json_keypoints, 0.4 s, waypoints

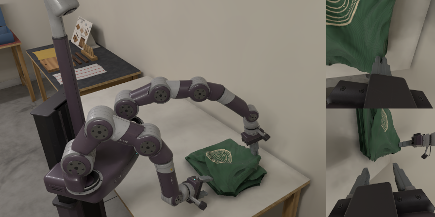R 432 118 153, 40 82 -42, 18 38 91, 60. L 599 415 148, 15 7 -99, 75 64 16, 4. Base. Camera 664 -891 1137, -32 80 -50, 94 34 -6
{"right": {"points": [383.5, 20.1, 203.7, 424.4, 102.7, 117.0, 438.7, 133.1, 189.8]}, "left": {"points": [580.2, 407.0, 266.4, 607.5, 422.6, 150.0, 589.6, 407.2, 146.2]}, "base": [0.0, 0.0, 0.000]}

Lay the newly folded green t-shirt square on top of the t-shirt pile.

{"right": {"points": [383.4, 19.9, 203.9, 424.3, 102.6, 117.2, 438.6, 132.9, 190.0]}, "left": {"points": [597.5, 407.0, 241.5, 643.9, 421.9, 131.3, 629.8, 406.8, 125.4]}}
